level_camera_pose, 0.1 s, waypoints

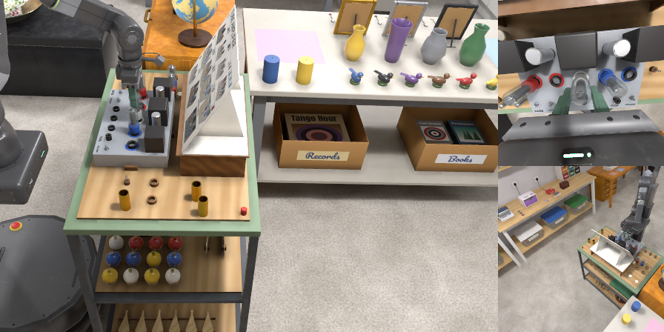R -292 919 1272, 0 100 0, 5 0 -100, 37. Base. Camera 1068, 5 68 73, 100 -7 0
R427730568500600500505500400037 B500500500

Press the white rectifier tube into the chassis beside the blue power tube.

R427730568500600500504500400047
